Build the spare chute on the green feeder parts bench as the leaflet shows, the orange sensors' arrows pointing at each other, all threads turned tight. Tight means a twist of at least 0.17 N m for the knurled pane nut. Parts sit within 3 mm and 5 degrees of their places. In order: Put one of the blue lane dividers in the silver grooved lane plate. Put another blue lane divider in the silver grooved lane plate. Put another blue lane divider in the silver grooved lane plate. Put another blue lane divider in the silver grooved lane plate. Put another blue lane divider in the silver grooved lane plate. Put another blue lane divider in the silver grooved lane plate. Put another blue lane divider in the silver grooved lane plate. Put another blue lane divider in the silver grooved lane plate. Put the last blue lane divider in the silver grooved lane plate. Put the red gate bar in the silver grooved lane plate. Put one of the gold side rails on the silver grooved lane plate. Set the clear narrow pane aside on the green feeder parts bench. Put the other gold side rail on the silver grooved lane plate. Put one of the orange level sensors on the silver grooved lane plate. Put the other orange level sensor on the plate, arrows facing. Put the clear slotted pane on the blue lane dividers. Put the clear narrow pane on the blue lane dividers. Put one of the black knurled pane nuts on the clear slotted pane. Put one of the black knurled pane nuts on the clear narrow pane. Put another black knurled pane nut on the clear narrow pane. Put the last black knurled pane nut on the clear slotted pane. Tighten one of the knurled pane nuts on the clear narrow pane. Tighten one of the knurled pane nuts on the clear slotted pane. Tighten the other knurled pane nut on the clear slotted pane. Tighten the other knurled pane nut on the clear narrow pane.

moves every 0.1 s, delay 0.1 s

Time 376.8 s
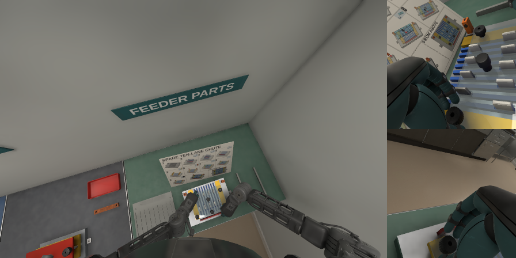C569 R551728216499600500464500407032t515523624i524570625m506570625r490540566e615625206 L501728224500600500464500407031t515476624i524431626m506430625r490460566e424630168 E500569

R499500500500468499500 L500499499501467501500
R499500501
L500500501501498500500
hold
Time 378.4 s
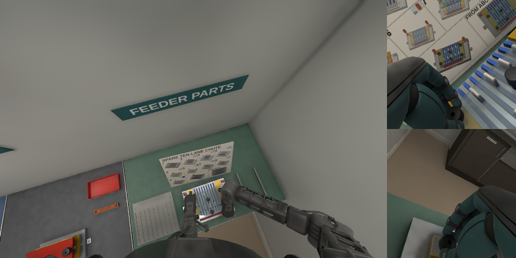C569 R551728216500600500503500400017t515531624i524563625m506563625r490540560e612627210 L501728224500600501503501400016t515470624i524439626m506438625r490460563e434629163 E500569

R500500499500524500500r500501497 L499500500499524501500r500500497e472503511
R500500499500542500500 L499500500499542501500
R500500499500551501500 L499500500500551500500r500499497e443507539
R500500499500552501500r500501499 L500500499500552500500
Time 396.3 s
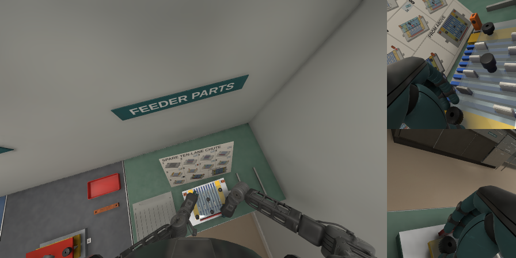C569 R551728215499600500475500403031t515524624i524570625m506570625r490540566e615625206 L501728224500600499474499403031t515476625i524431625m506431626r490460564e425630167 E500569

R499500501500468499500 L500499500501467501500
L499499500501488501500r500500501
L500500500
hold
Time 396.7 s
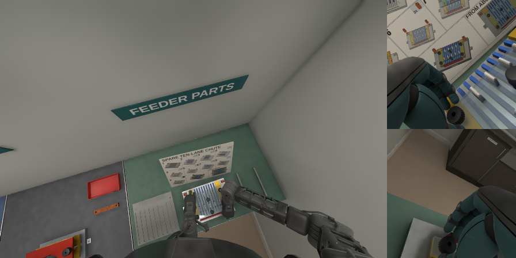C569 R551728216500600500503500400031t515524624i524570625m506570625r490540566e611627210 L501728224499600500503500400031t515476625i524430625m506431626r490460566e434629163 E500569

Rt500504500i500495500m500495500 Lt500494500i500505500m500506500
R499500501500500500500 L500500499
R499500502t500504500i500494500m500495500 L499500498500499500500t500494500i500505500m500506500
Rt500504500i500494500m500495500 L499500498t500495500i500505500m500506500
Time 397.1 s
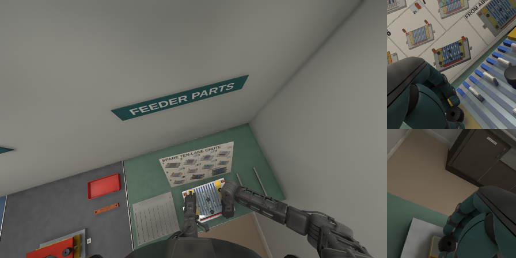C569 R551728216500600500503500400022t515528624i524565626m506565625r490540566e611628210 L501728223499600501504501400021t515471625i524435626m506436626r490460566e434629163 E500569

Ri500494500m500495500 Lt500495500i500503500m500501499
Rt500501500i500500499m499500500 Lt501492497i499505498m500505497
Rt501509498i499494498m500496498r500500499 Lt502479492i498511496m499512494r500500497
Rt502522492i498488495m499490495r500500497 Lt503469486i497517494m499518492
Rt503532486i497481493m499484492 Lt504468485i497518493r500500497
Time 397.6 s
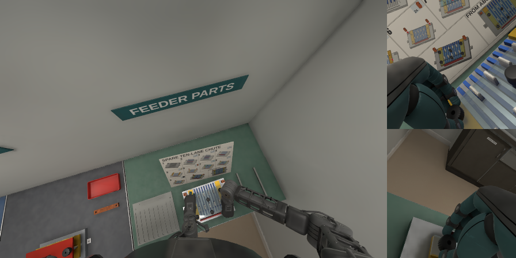C569 R551728216500600500503500400018t515531624i524563626m506563625r490540565e611628210 L501728223499600501504501400016t515467624i524436625m506437625r490460564e434629163 E500569

Ri497481493r500500497 Lt504469486i497519493m500517492r500500497
R500500500500504500500t504531486i496481493m500485493r500500497 L500500500500504500500
R500500500500517500500i496481493 L500500500500517500500r500500497
R501499500500529500500r500500497 L500500499500530500500r500499497
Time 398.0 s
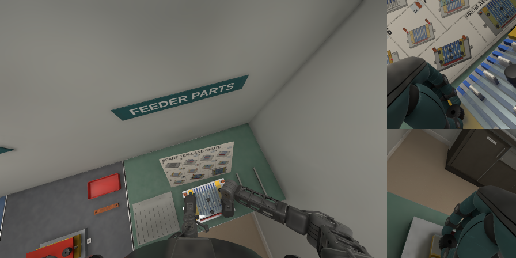C569 R551728216500600500499500400015t514533623i524563625m505562624r490540561e612627209 L501728223499600501499501400015t516467624i524437625m506438625r490460561e431629164 E500569

R501500500500535500500t505530487 L500500499499536500500
R501500499501536500500t505526489i497482494m500486494r500501497 L500499499499536500500r500499498
R501499499501536500500t505522492i497485495m500489495 L500499499499536500500e460506536
R501499499500536500500r500501498 L501500499500536500500r500499498
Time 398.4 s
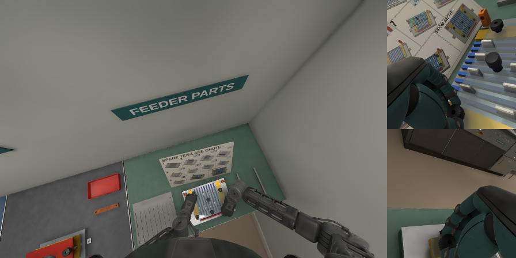C569 R551728216500600500451500413015t513532624i525562626m506562625r490541558e618622201 L501728223499600501451500413015t516467624i524436625m506438625r490459558e416631174 E500569

R501500500500536500500t506524491m499488495r500501499 L501499499499537500500
R501500500501532500500t506525490 L500499499499532500500
R501500500501519500500i497485495r500501499 L500500499499519500500
Rt507528488i496484493m500486493
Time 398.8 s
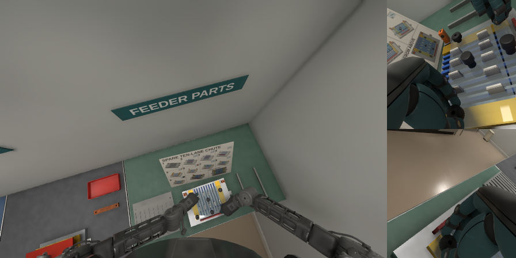C569 R551728216500600500416500446015t512532623i525561626m505562625r490542556e622617194 L501728224499600501416500446015t517467624i524437625m506438625r490458556e404633193 E500569

Rt508531486i496482492m500484492 L500500498
Rt509531486 Lt501469485r500499500
Ri497482493
hold
R501499500500504500500 L500500498499504500500
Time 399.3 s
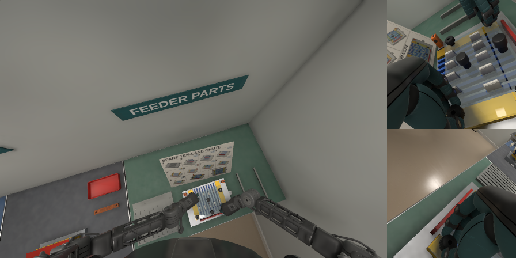C569 R551728216500600500415500447014t513533623i525561625m506562625r490543556e622617194 L501728224500600501415500447015t517467624i524437625m506438625r490457556e404633194 E500569

R501499500500516500500 L501499498499516500500t500469486
R501500500500527500500e503491479 L501499499499528500500
R501500499500533500500 L501499499499533500500
R501499499500530500500 L500499499499530500500
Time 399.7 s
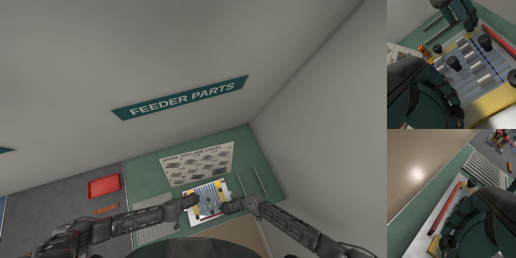C569 R552728216499600500403499478014t512533623i525560625m506562625r490543556e623614187 L501728224500600501403500478015t517467624i524437625m506438625r490457556e400632214 E500569

R501499500501518500500t511531486i495482493m499483492 L500500499499518501500
L500500498
hold
hold
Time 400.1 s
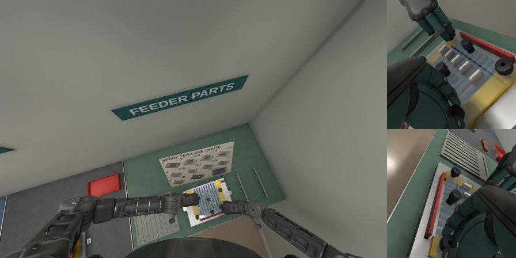C569 R552728216499600500400499493015t513533623i524561626m506563625r490543556e623613184 L501728224500600501400500493014t517467624i524437625m506438625r490457556e401630224 E500569

R501500500500511500500 L501499498499513500500t498469486m499516493e507493535
R501500500500521500500 L502499498499527500500
R501499500500517499500t512531486i497481492 L502499498499534500500
L502499498499532500500
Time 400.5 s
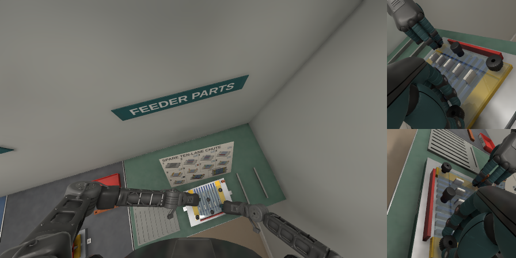C569 R552728216499600500401499513015t513533623i524561625m506563625r490543556e622611179 L501728224500600501403500524014t517467624i523438625m505439625r490457556e407625245 E500569

R501500501 L500499499499521501500
L500499499499509501500
Lt496468485m500513493
hold
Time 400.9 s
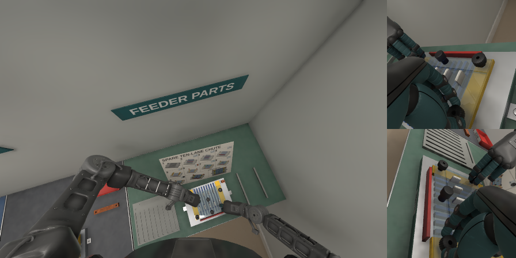C569 R552728216500600500401500513014t513533623i525560625m507563625r490543556e622611179 L501728224500600500409500541014t519467624i523437625m505440625r490457556e416620258 E500569

Rt513531485 Lt495469485m501514493
hold
Rt510524491i496486495m499486494 L500499498500501500500
Rt503508498i498495499m500495499 L501499497500509500500t494469485m500514493
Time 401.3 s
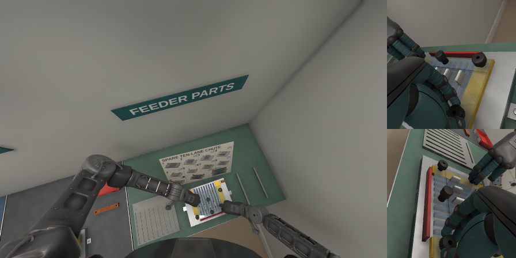C569 R552728216500600500401500513015t514533624i525561625m506563625r490543556e622611179 L501728224500600501409500542014t519467624i524437625m506439625r490457556e416620258 E500569

Rt499499500i500501500m500501500 L501499497499516500500
Rt499497500i501503500m500503500 L501499498499517501500
Rt500495499i500504499m500504499 L501499498499513501500
R500500499500500500500t501492500i500508499m500508499r500498504 L500499498499511501500t493469485e531486515
